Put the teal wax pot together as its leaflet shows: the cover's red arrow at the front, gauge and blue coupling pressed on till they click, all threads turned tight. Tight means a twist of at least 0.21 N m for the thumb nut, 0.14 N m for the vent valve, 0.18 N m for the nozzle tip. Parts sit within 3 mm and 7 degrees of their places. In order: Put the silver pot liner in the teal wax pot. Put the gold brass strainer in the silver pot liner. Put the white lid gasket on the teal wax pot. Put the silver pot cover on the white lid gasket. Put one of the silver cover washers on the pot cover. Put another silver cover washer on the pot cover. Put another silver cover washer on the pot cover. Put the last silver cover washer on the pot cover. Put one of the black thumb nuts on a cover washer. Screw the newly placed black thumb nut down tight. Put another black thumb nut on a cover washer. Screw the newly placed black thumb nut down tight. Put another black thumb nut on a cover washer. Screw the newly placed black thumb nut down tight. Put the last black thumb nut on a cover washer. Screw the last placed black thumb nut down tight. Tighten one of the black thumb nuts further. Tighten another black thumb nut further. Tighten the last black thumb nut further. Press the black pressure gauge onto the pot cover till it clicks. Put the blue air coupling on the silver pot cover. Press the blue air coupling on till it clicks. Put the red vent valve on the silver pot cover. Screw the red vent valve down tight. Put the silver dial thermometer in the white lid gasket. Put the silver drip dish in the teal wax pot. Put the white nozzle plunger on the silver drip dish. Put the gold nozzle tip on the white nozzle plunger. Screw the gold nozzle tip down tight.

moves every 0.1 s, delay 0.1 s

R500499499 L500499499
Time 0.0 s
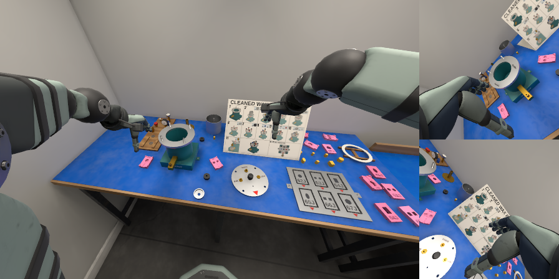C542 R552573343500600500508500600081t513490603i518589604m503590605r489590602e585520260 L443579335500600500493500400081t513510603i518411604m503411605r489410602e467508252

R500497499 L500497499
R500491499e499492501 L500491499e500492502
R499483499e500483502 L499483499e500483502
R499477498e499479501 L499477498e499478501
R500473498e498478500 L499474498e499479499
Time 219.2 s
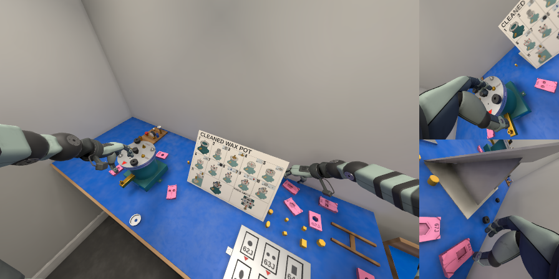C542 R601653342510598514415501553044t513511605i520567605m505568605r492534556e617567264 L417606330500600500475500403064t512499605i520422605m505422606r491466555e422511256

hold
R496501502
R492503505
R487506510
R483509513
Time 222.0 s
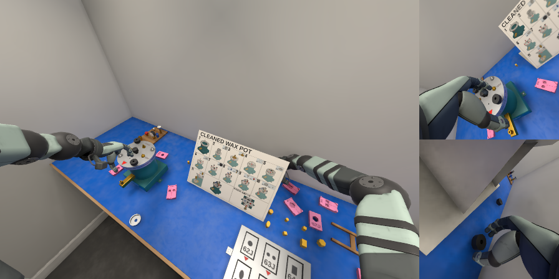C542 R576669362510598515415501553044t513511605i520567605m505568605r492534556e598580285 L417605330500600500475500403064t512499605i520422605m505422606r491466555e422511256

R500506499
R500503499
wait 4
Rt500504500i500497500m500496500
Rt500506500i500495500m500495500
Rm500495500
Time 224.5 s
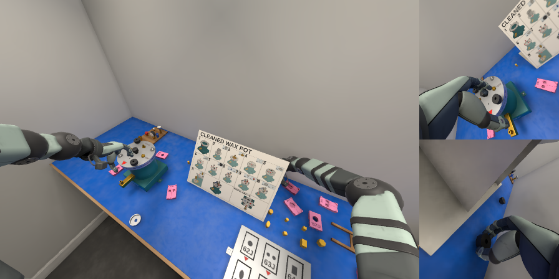C542 R576671362510598515415501553023t513521604i520557606m505557605r492534551e598582285 L417605330500600500475500403064t512499605i520422605m505422606r491466555e422511256

R501492498
R502488497i498490497r500501498
R506485494
R512485489
R518486484500499500500
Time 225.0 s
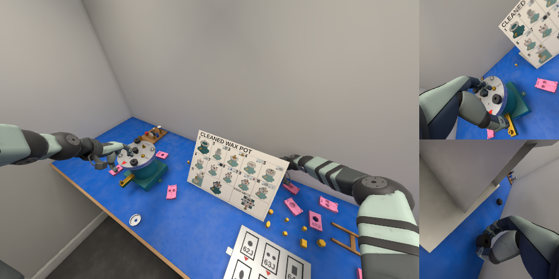C542 R577667361510598515415501553023t513521604i520557605m505557605r492535548e600579284 L417605330500600500475500403064t512499605i520422605m505422606r491466555e422511255

R524486480t503518495r499501499
R526485478
R526483476
R526480475
R526478475e519490473
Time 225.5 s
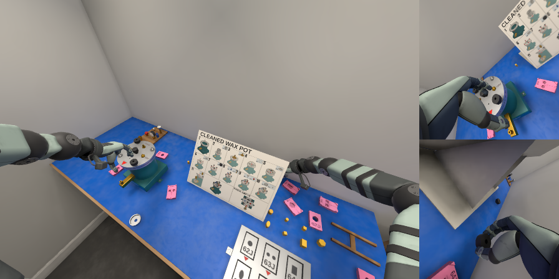C542 R590659351510598515415501553023t514521604i520557605m505557605r491536547e610571273 L417605330500600500475500403064t512499605i520422605m505422606r491466555e422511256

R521476474e518491471
R514472473500501501500e516485468
R507468471500502501500e514486467
R500463469500503500500
R494461469499504500500
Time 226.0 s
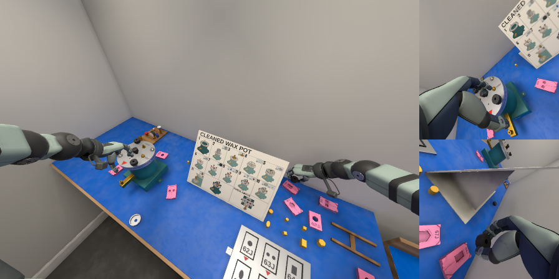C542 R600644336509598515416500554023t514521604i520557605m505557605r491536547e620564255 L417605330500600500475500403064t512499605i520422605m505422606r491466555e421511256

R490461469499503500500
R486462470499503500500
R480464472499504500500
R475465473500504500500
R471466474500503500500e502508487
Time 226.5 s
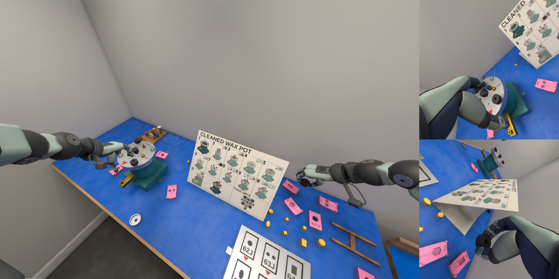C542 R594624320510598514420500560023t514521604i520557605m505557605r491536547e626565236 L417605331500600500475500403064t512499605i520422605m505422606r491466555e422511256

R471468475499503499500t500518495e502506494
R473469476499504499500
R477474480499503500500
R483481486500502501500
R490489491
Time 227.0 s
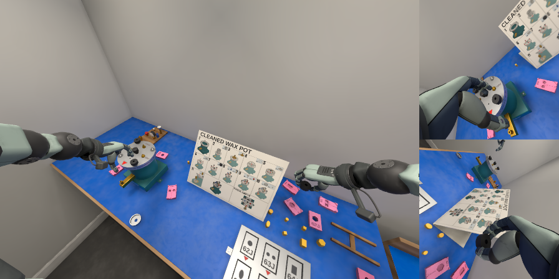C542 R580607307512598514424501565023t513521604i520557605m505557605r491536547e627567231 L417605331500600500475500403064t512499605i520422605m505422606r491466555e422511256

hold
hold
hold
R499499499
B499502500
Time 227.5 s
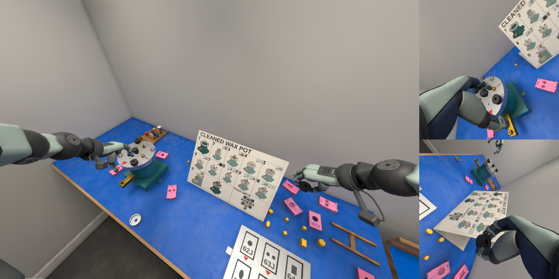C542 R577604305512598513424500565023t513521604i520557605m505557605r491536547e627566230 L417605331500600500475500403064t512499605i520422605m505422606r491466555e422511256

B498509502
B495519504
R496498499500500499500 B492529506
B490537508
Rt503518495 B488545510
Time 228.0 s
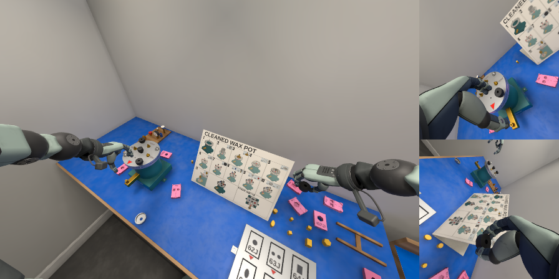C542 R576605305511598513424500565023t513521604i520557605m505557605r491536547e624566230 L416605330499600500475500403064t512499605i520422605m505422606r491466555e419511256

B486551511
B484557512
B483561513
B482563513
B482563513
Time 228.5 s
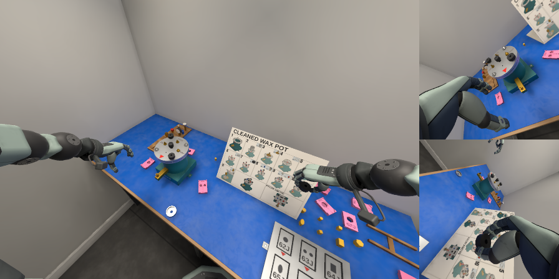C542 R577604305512598513424500565023t514521604i520557605m505557605r491536547e626566230 L417605330499600500475500403064t512499605i520422605m505422606r491466555e421511256

B482563513
B483561513
B484558512
B486551511
R502500499 B488546510
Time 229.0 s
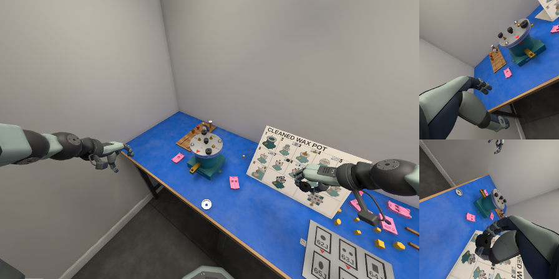C542 R577604306512598513424501565023t514521604i520557605m505557605r491536547e628566231 L417606331500600500475500403064t512499605i520422605m505422606r491466555e423511257

B490538508
B492529506
B494520505
B497511503
Rt501518495m499493498 B501505501
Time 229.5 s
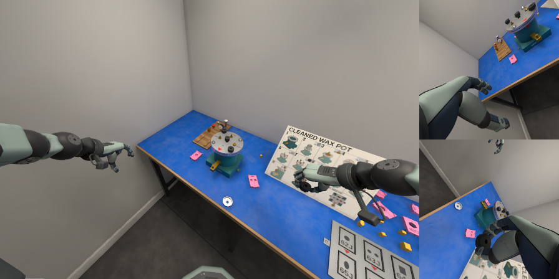C542 R578604306512598513424501565023t514521604i520557605m505557605r491536547e628566231 L418606331500600500475500403064t512499605i520422605m505422606r491466555e423511257

B509507503
B518515506
B526523510
B533530513
B539536515
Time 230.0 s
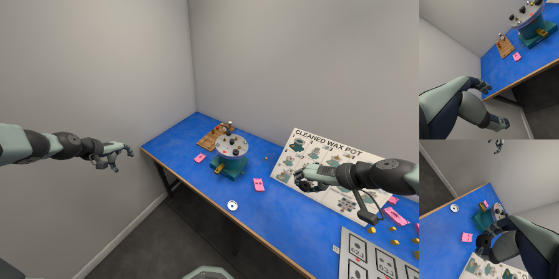C542 R576605306511598514424500565023t513521604i519557605m504557605r491536547e624566232 L416605331499600501475500403064t512499605i520422605m505422606r491466555e419511258

B544540517
B546542518
B546543518
B545542517
B542538516
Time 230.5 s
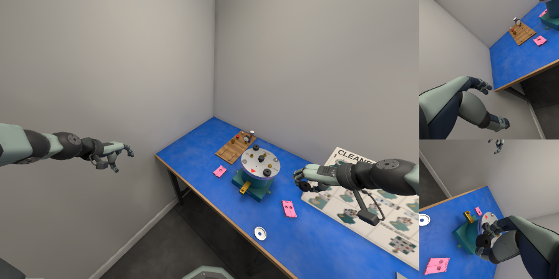C542 R577605305512598513424500565023t513521604i519557605m504557605r491536547e626566230 L417606331499600500475500403064t512499605i520422605m505422606r491466555e421511256

B538534515
B532529513
B525522510
B516514506
Rt500518495 B507507502
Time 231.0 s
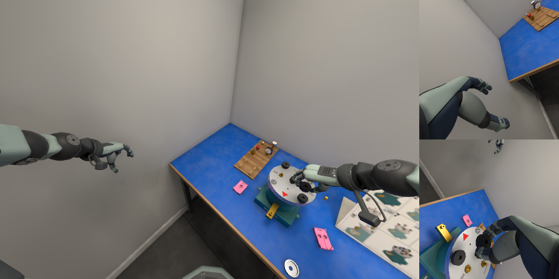C542 R577604305512598513424501565023t513521604i519557605m504557605r491536547e628566229 L417606330500600500475500403064t512499605i520422605m505422606r491466555e423511255

hold
hold
hold
hold
hold
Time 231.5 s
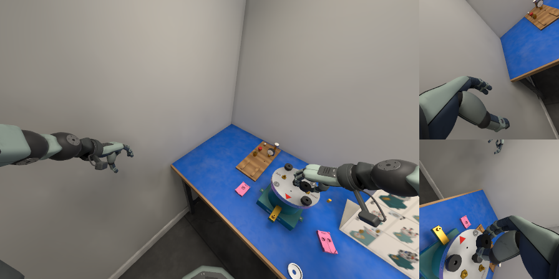C542 R577604306512598514424500565023t512521604i519557605m504557605r491536547e626566231 L417605331499600501475500403064t512499605i520422605m505422606r491466555e421511257

hold
hold
hold
hold
R497504504500501500500
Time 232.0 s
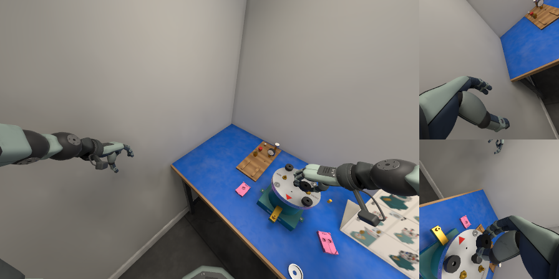C542 R577604305512598513424500565023t512521604i519557605m504557605r491536547e627566230 L417605331500600500475500403064t512499605i520422605m505422606r491466555e422511256

R493509510500503500500t503518495
R488515517499504501500
R485520523499505502500
R484524525499506502500
R485523523499506501500e492490529
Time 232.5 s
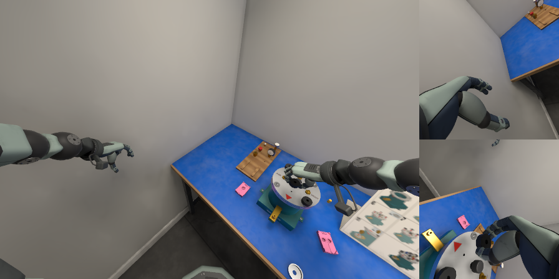C542 R573611313511599511428500570023t513521604i519557605m504557605r491536547e625560237 L417606331500600500475500403064t512499605i520422605m505422606r491466555e422511257

R490518515500504501500e494496521
R494512507501502501500e496498511
R498505502e498500505
hold
hold
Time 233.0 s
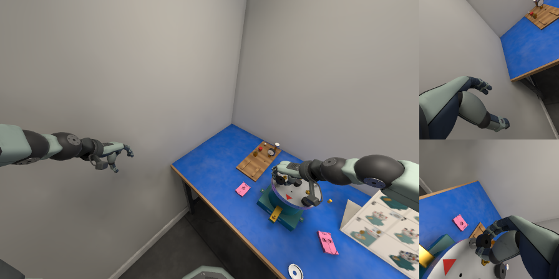C542 R568620320511599510433500574023t513521604i519557605m504557605r491536547e622557246 L417605330500600500475500403064t512499605i520422605m505422606r491466555e422511256

hold
R499502499
R499504499501500499500
R500505499
R500505499501500499500
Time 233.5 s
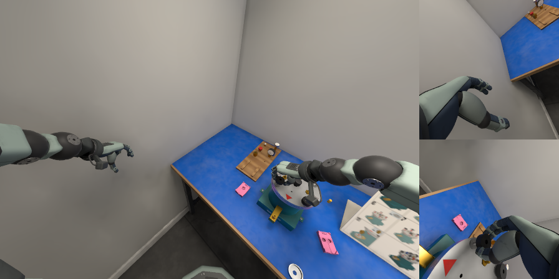C542 R568621321511599511433500574023t513521604i519557605m504557605r491536547e622558246 L417605331500600500475500403064t512499605i520422605m505422606r491466555e422511256

R500505499
R499504499
R499504499
R500503499
hold
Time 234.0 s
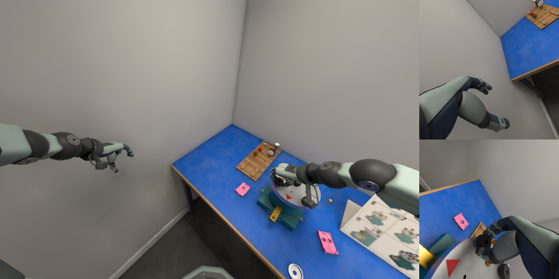C542 R568624321512599511433500574023t513521604i519557605m504557605r491536547e622558247 L417605330500600500475500403064t512499605i520422605m505422606r491466555e422511256

hold
R500500499497500503500
R501500499494500506500
R501499499492500507500
R501499498493504507500
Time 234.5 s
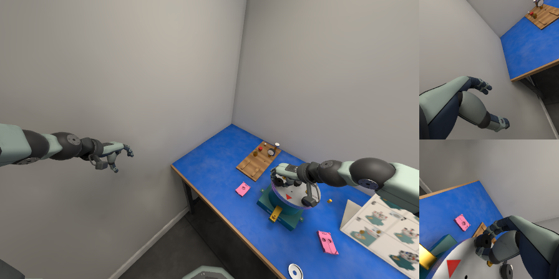C542 R568624321507599507433500574023t512521604i519557605m504557605r491536547e622559247 L417605330500600500475500403064t512499605i520422605m505422606r491466555e422511256

R500500498496523504500
R500500498499542501500
R499500498500547500500
R499500498500545500500t503516496i499489497m501491497e478474531
R499500499500543500500
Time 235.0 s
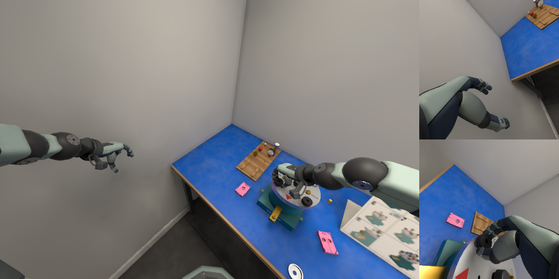C542 R568624321501600499478501597023t512522604i520558605m504557605r491536547e619554251 L417605330500600500475500403064t512499605i520422605m505422606r491466555e422511256

R499500499500543500500
R498500498500544499500
R498500498500546499500t505517495e430463542
R498500498501549500500e419462532
R498500498501552500500e416470523
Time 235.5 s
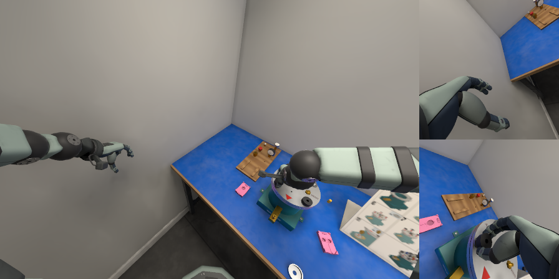C542 R568624321501600498557501582023t511522604i520557605m506557605r491536547e594535272 L417606330499600500475500403064t512499605i520422605m505422606r491466555e422511256

R498500498500553499500e424484517
R499500499500553500500e440499515
R499500499501551500500e458510515
R499500499501533500500
R499500499500512500500
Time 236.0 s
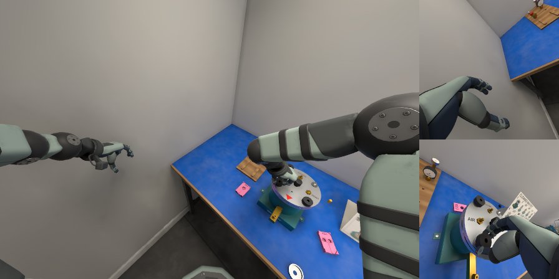C542 R569624321501600499600499497023t514522604i520558605m506557605r491536547e559528281 L417605330500600500475500403064t512499605i520422605m505422606r491466555e422511256

hold
hold
Rt502513497i498490498m499493498
Rt500505499i499496499m500497499
Rt499500500i500500499m500501500
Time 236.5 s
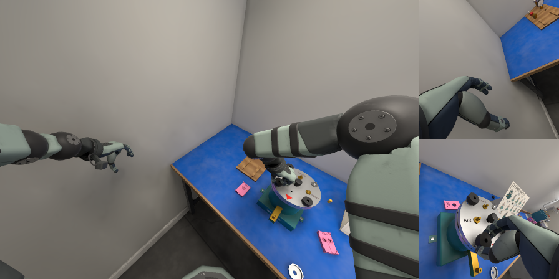C542 R568624321501600498599499486023t514522604i520558606m506557605r491536547e557529283 L417605330500600500475500403064t512499605i520422605m505422606r491466555e422511256

Rt500499500i500501500
Rt500499500m500501500
Rt500499500i500501500
Rt500497500i500501500m500502500
Rt500493500i500505500m500506500r500499502
Rt499494500i499506500m500507500r500499504
Rt499495500i499504500
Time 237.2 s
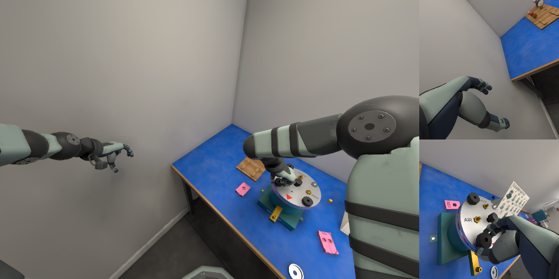C542 R568624321501600498599499486031t514518604i521563606m505562605r491536547e558529283 L417605330500600500475500403064t512499605i520422605m505422606r491466555e422511256

Ri499501500m500501500r501499505
Ri500499500r501499504
R501499499500498500500r501499504
R501499499500481500500
R501500499500460500500r500500502
